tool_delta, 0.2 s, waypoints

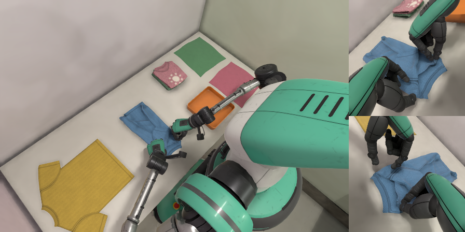R 110 960 376, -1 98 -20, -99 2 14, 0, tips 15 40 125, 17 52 126, 6 45 63, -10 43 56, -22 42 51. L 38 941 300, 21 98 3, 25 -2 -97, 16, tips 15 -25 124, 15 -69 126, 7 -44 74, -10 -40 66, -22 -39 60. Base. Camera 992, 9 88 46, 100 -10 0

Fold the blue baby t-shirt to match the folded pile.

R500500505499500499500t502524491i504477490m500500500r500500500l501499501 L501501503502500499501t500501500i500500500m500500500r500500500l500500500 B500500500
